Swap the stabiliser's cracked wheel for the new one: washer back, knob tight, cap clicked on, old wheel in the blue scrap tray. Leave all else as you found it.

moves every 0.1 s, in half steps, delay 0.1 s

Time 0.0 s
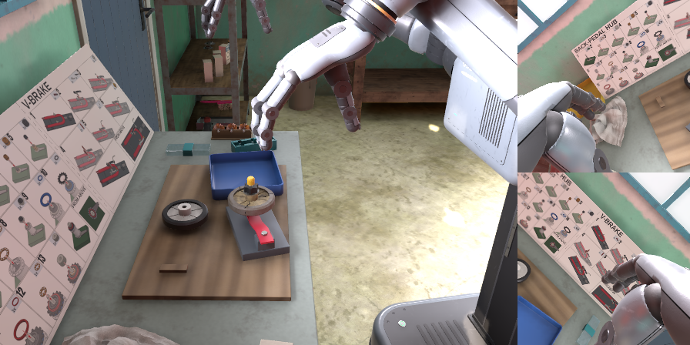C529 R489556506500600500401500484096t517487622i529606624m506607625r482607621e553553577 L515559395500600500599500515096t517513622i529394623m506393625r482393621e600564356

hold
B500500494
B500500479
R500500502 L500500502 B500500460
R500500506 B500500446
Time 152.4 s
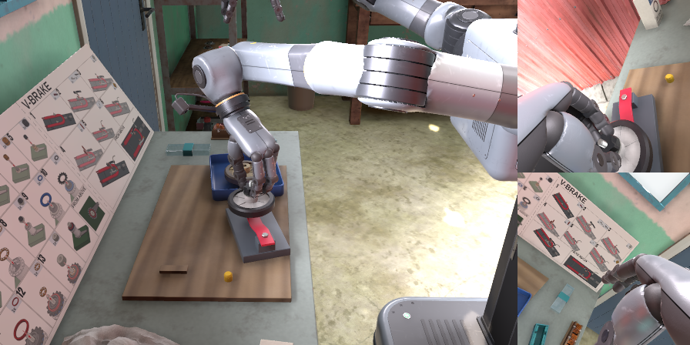C529 R497556535500600500400500503096t517487622i529606623m506607625r482607621e573553592 L495614449501600500431501572019t518474624i525438625m506439624r486457556e545550414

L500500500500484502500t500495499i500503499m500502499
L498500500500486502500t500501500i500499500m500499500
L498500502500486500500
L500502502500464500500t501502500i500498500m500499500e500500508
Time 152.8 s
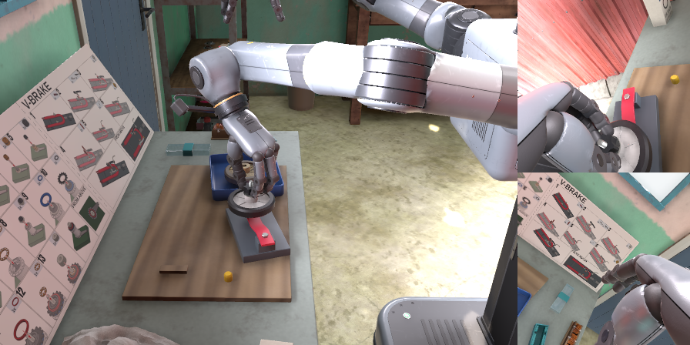C529 R497556535500600500400500503096t517487622i529606623m506607625r482607621e573553592 L495614449500600500425500566022t517475624i525437625m506437624r486457556e545551415

L500502500500434500500t500502500i500498500m500499500
L500502500500412500500t500505500i500495500m500495500
L500500498500400500500i501491500m500491500r500501505e505504478
L500500498500394500500t499502500m500491500
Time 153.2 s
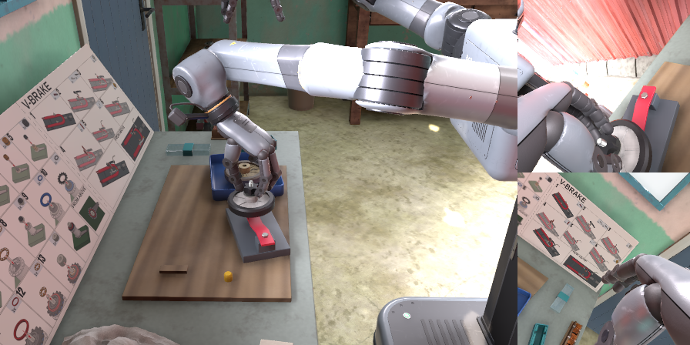C529 R496556535500600500400500503096t517487622i529606623m506607625r482607621e573553592 L495614449500600500404500529026t518477624i525434625m506435625r486457556e545552415

L500498498500392502500i500496500m500495500r500501505e519488445
L502500498502394502500t499499500m500499500r500501505
L502498498502392500500t500499500i500501500m500501500r500501505
R500498498 L502500498502392500500e547498404
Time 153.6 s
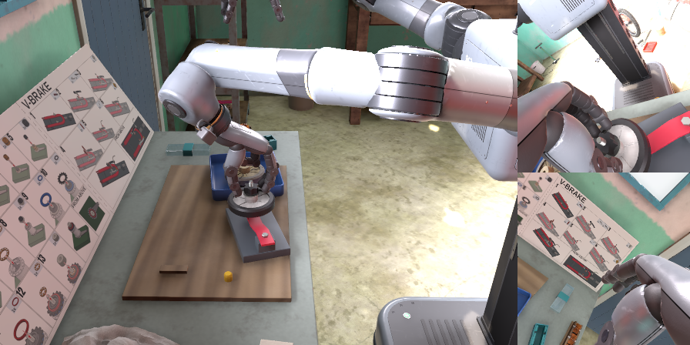C529 R496556535500600500400500503096t517487622i529606623m506607625r482607621e573553592 L495614449499600500418499443036t517479624i526427625m506427625r487459563e550550399

R500498500 L502500498500394500500
L502498500500394502500r500500501
L502498502500394502500
L502498500502398502500e567460450
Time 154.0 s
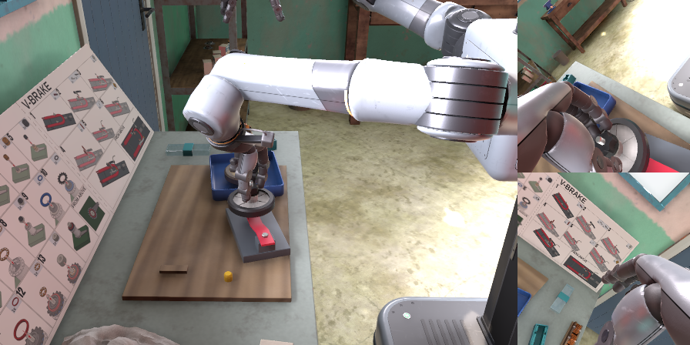C529 R496556535500600500400500503096t517487622i529606623m506607625r482607621e573553592 L495614449500600499483499401034t517479624i526428625m506428625r487459566e563546382

L500500500500402502500
L500500500500414502500
L502498502502430504500e536452498
L502498502500438504500
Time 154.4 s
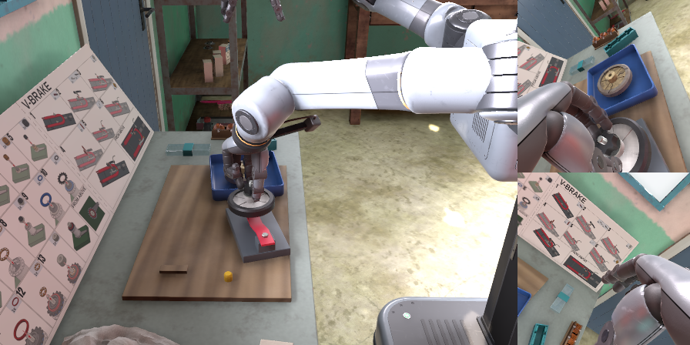C529 R496556535500600500400500503096t517487622i529606623m506607625r482607621e573553591 L495614449501600499550499413034t517479624i526428625m506428625r487459567e573536378

L504500502500440502500
L504500502500442500500e512484501
L502500502500442500500e503516486
R500500498 L500500500502442500500e497532482
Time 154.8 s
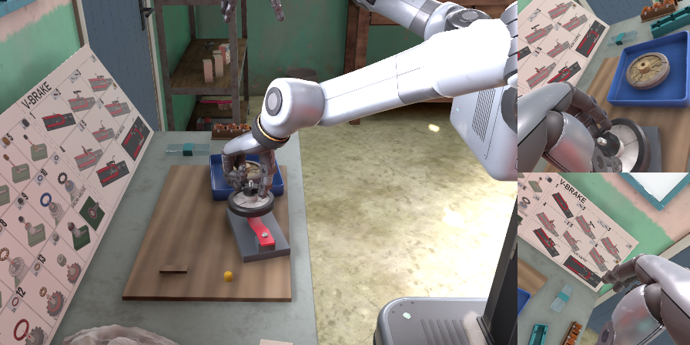C529 R496556535500600500400500503096t517487622i529606623m506607625r482607621e573553592 L495614450501600499582499443034t517479624i526428625m506428625r487459567e576532379

L498500502502430502500
L498500502500408502500
L498498504500396502500
L498498502500392500500
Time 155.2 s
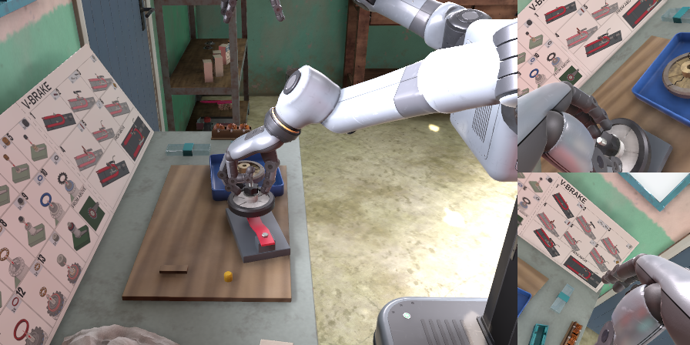C529 R496556535500600500400500503096t517487622i529606623m506607625r482607621e573553592 L495614450501600500600499499034t517479624i526428625m506428625r487459567e570534382

L498500500500392500500e444480579
L498500500498392500500
L498498500498392500500e447490591
L500500500498392498500
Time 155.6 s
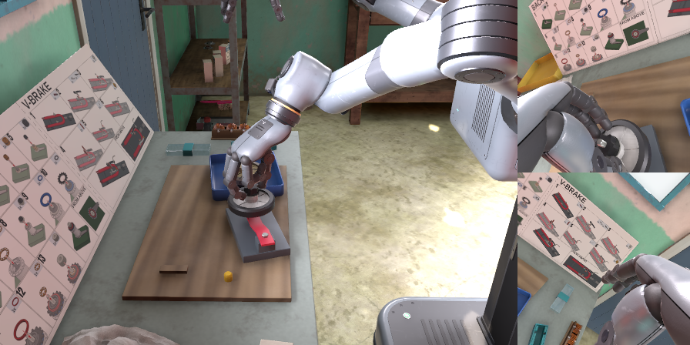C529 R496556535500600500400500503096t517487622i529606623m506607625r482607621e573553592 L494614450500600501570500571034t517479624i526428625m506428625r487459567e559531399

L502500500500392498500e461502588
L502502500500392498500
L500500502498392500500e472512579
L502502500500394498500e481502585
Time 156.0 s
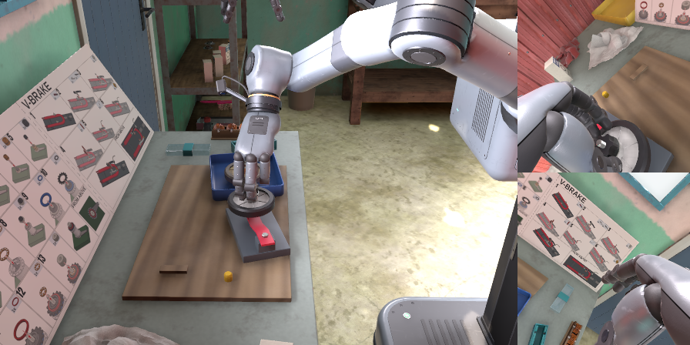C529 R496556535500600500400500503096t517487622i529606623m506607625r482607621e573553592 L494614449500600501508499600034t517479624i526428625m506428625r487459567e553533412

L502498502500422500500e492496564
L500496502500464500500
L500498500
hold
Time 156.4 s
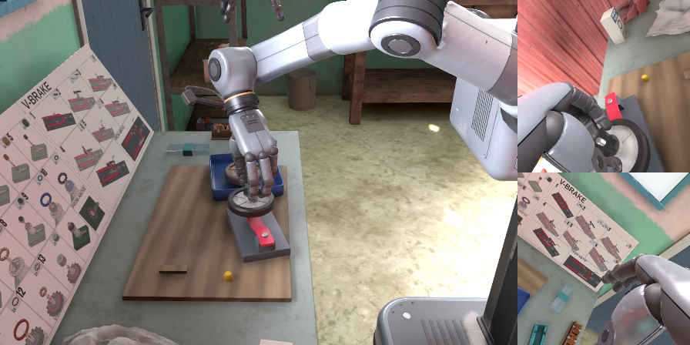C529 R496556535500600500400500503096t517487622i529606623m506607625r482607621e573553592 L494614449500600500453500588034t517479624i526428625m506428625r487459567e550533424

Li500501500
L502500500500506500500t500495500i499506500m500505500
L502500498500514500500
L502500498500514500500i499506500m500505500
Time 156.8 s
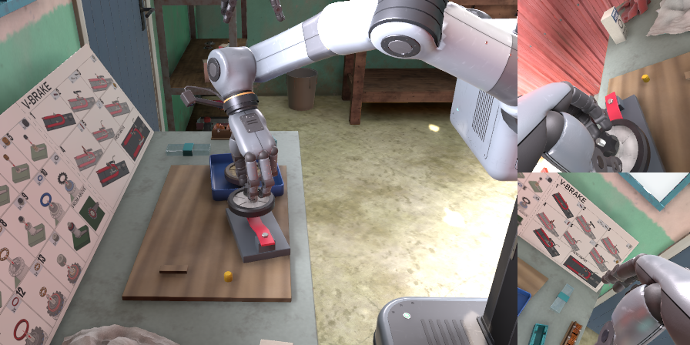C529 R496556535500600500400500503096t517487622i529606623m506607625r482607621e573553592 L494614449500600500456500590030t517477624i526431625m506430625r487459567e551533423

L502500498t500496500i499506500m500505500
L500500498500504500500t500501500i499506500m500505500
L500498498500508500500i499506500m500505500
L502498498500526500500t500499500i500502500m500501500
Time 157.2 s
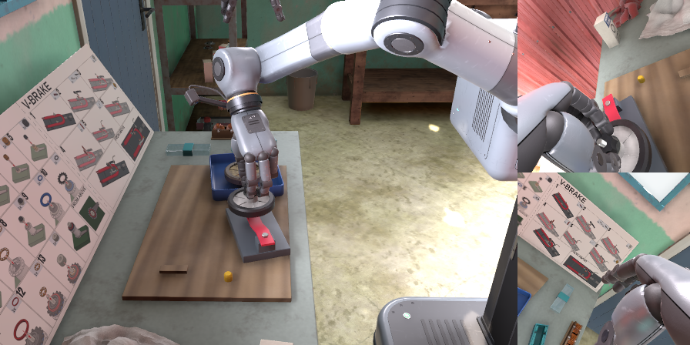C529 R496556535500600500400500503096t517487622i529606623m506607625r482607621e573553592 L495614449500600500462500592022t517475624i525437625m506436625r487459567e551532423

L500500500500552500500t500492499i500503499m500501499r500500499
L500500500500576500500t501487497i500505498m500503498r500500497e524470469
L500500500500594500500t501484496i499507497m500505498
L500500500500602500500r500500497
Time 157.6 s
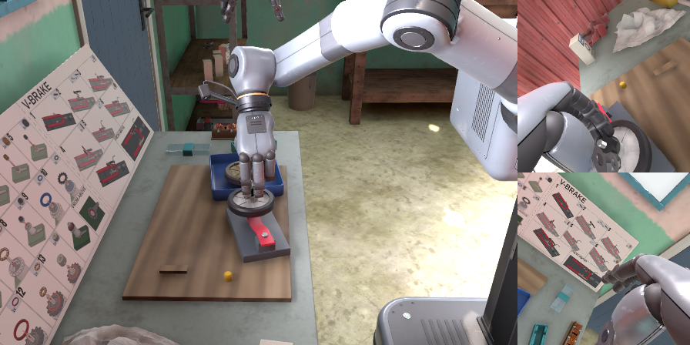C529 R496556535500600500400500503096t517487622i529606623m506607625r482607621e573553592 L494614449500600500496500600021t517474624i525438625m506437624r487459566e554528419

L502500500500606500500i499508497m500506498r500500497e540478428
L502498498502608500500
L502500500502608500500r500500497
L502500500500606500500r500500497e544528396
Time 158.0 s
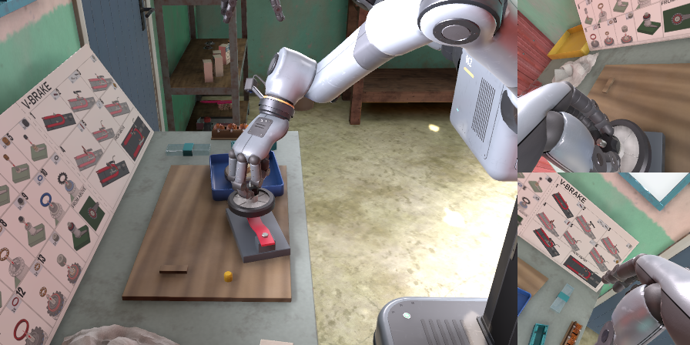C529 R496556535500600500400500503096t517487622i529606623m506607625r482607621e573553592 L494614449501600500575499566019t517473623i525437625m506437624r487459561e564525399

L504500500500606500500e546550390
L502500498502606500500i499509498r500499497
L502500496502608500500
L502500496502596500500
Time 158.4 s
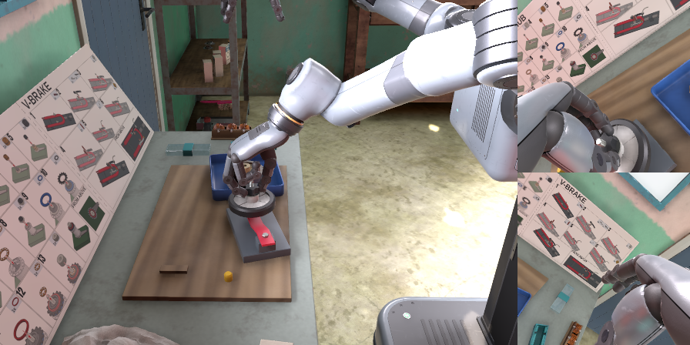C529 R496556535500600500400500503096t517487622i529606623m506607625r482607621e573553591 L495614450501600499600499492019t517473623i525437625m506437624r487459558e574533380

L502500496502578500500r500499499
L500500496500566500500
L498500496500562500500
L498500496500562498500e489528489
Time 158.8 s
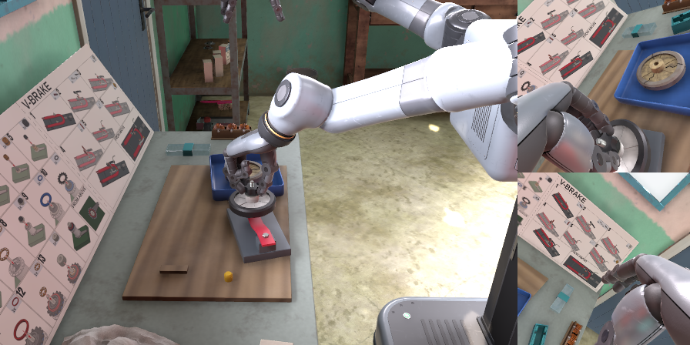C529 R496556535500600500400500503096t517487622i529606623m506607625r482607621e573553592 L495614450500600499579500439019t517473623i525437625m506437624r486458557e576534377

L498502496500564498500e481552483
L498502496500566498500e477562485
L500500496500578498500e462574496
L500502498502592498500
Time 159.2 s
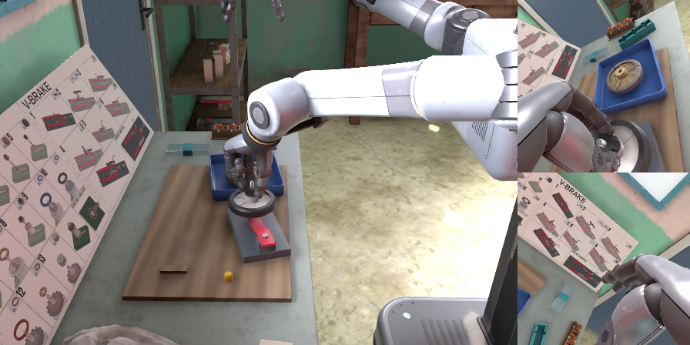C529 R497556535500600500400500503096t517487622i529606623m506607625r482607621e573553592 L495614450499600499547499412019t517473623i525437625m506437624r486458557e573543375

L500502498502602496500
L500500498500606496500
L500502498500608496500
L502502498500608498500e431526580
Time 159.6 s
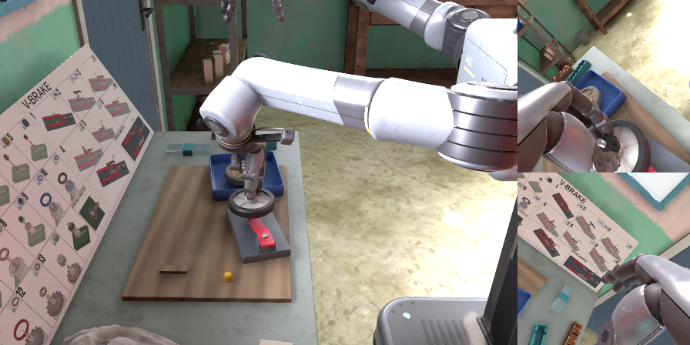C529 R496556535500600500400500503096t517487622i529606623m506607625r482607621e573553592 L495614449499600499466499406019t517473623i525437625m506437624r486458557e557557385

L502502500500608498500
L502500500498608498500e449508589
L500500500498608498500
L500500500498608498500e472498575
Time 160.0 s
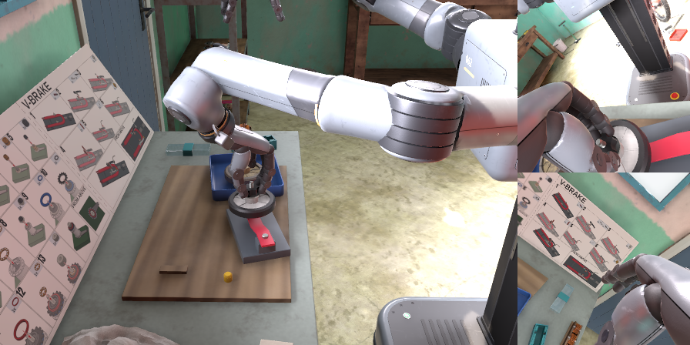C529 R496556535500600500400500503096t517487622i529606623m506607625r482607621e573553591 L495614449499600500409499459019t517473623i525438625m506437624r486458557e547559402

L500500500498608498500e482474567
L500500500498608498500e495452556
L500500502498608500500e500454538
L500500502498604500500
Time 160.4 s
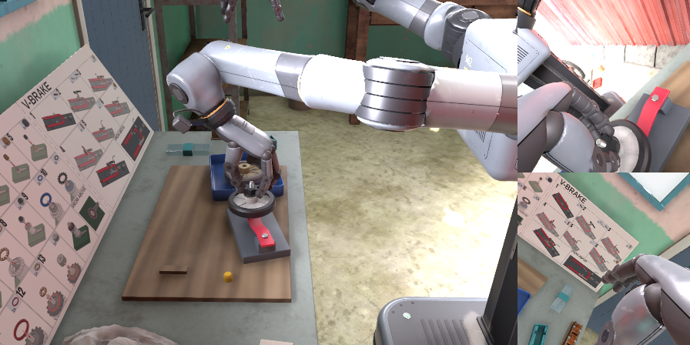C529 R496556535500600500400500503096t517487622i529606623m506607625r482607621e573553592 L495614449499600501407499538019t517473623i525438625m506437624r486458557e545552413

L502500500500572498500
L502500500500530498500e502490500
L502500502
hold
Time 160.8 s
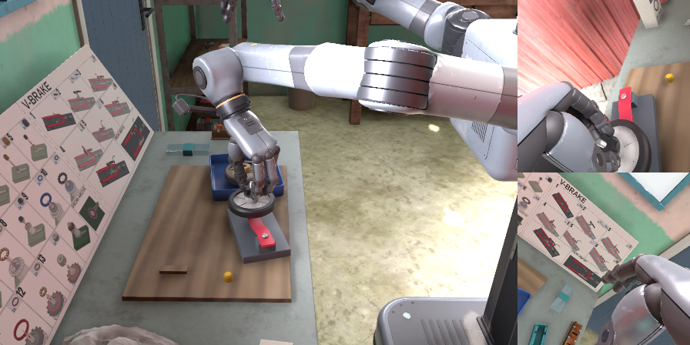C529 R496556535500600500400500503096t517487622i529606623m506607625r482607621e573553592 L495614449500600501431500572019t517473623i525438625m506437624r486458557e545550413

Lt500488497i499507497m500504498
L500500500500492500500t500495499i500503499m500502499
L500500500500486500500t500501500i500499500m500499500
L500500500500486500500m500499500
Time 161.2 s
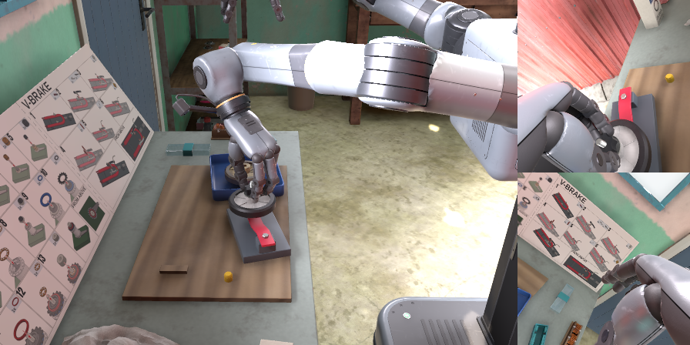C529 R496556535500600500400500503096t517487622i529606623m506607625r482607621e573553592 L495614449500600500428500570020t516474623i525437625m506437624r486458557e545550414

L500500500500490500500t501502500i500498500m500499500
L500500500500470500500t501502500i500498500m500498500
L500500500500440500500t501505500i500495500m500495500
L500500500500416500500t500505500i501491500m500493500r500501505e500506498
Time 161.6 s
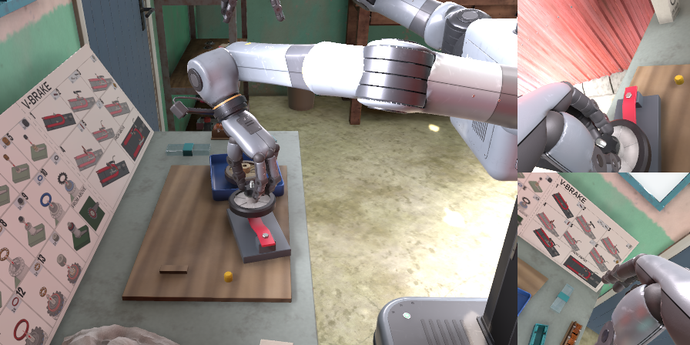C529 R496556535500600500400500503096t517487622i529606623m506607625r482607621e573553592 L495614449500600500416500555025t517476624i525435625m506434625r486458557e545552414

L500500498500402500500t500502500i501493500r500502506
L500498498500394500500r500502507e510498466
L502500498500392500500i500500499r500501505
L502500498500394500500r500500504e526486435
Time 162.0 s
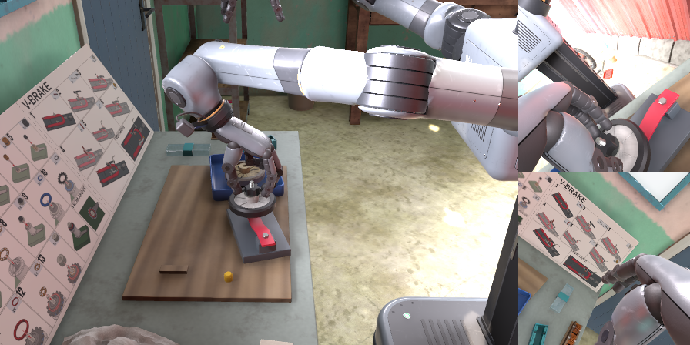C529 R496556535500600500400500503096t517487622i529606623m506607625r482607621e573553592 L495614449500600500401500484035t517479624i526427625m506428625r487460563e546552408

L502500500502394500500
L502498500502394502500e547488410
L502498498500392502500r500500501
L502498498502392502500
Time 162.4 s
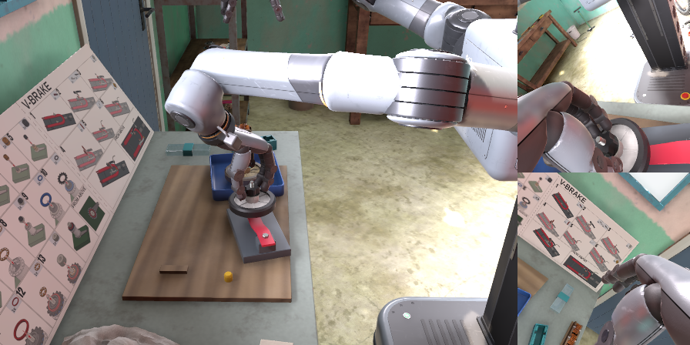C529 R496556535500600500400500503096t517487622i529606623m506607625r482607621e573553592 L495614449500600499443499418034t517479624i526428624m506428625r487460566e556548390

L502498500502394502500e568460436
L502500502502398502500
L502500502500404502500e560450469
L502500502500414502500
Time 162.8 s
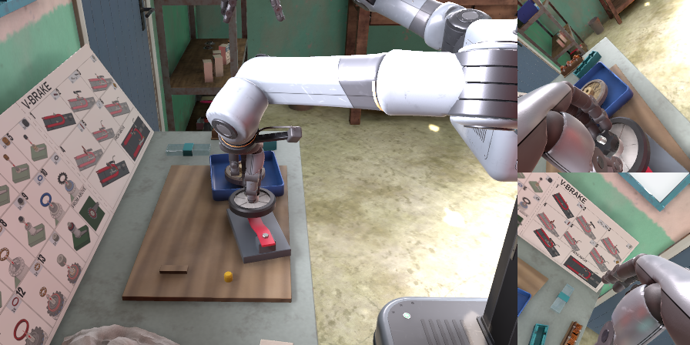C529 R496556535500600500400500503096t517487622i529606623m506607625r482607621e573553592 L495614449500600499517499401034t517479624i526428624m506428625r487460567e569539380

L502498502502428502500
L502500502500438502500e525440521
L502500504500442502500
L502498504500448502500
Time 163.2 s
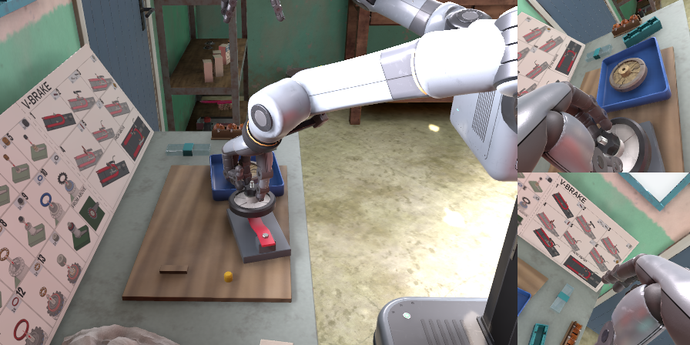C529 R496556535500600500400500503096t517487622i529606623m506607625r482607621e573553592 L495614449501600499565499424034t517479624i526428624m506428625r487460567e575526384

L502498500500454500500e510448543
L502500500500456500500e506488508
L502502500500456500500e501520478
L500502500500452500500e494538468
